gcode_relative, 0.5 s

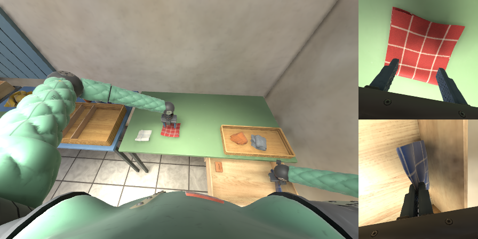R 310 -688 740, -2 -41 -91, -5 -91 41, 4. L 678 73 875, 0 1 -100, -9 -100 -1, 69. Base. Head 0 52. Camera 137 -5 1665, 61 0 -79, 0 -100 0

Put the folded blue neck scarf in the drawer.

T1 G91 G1 X1.5 Y26.3 Z-26.1 A-3.8 B0.1 C0.1 S1.6
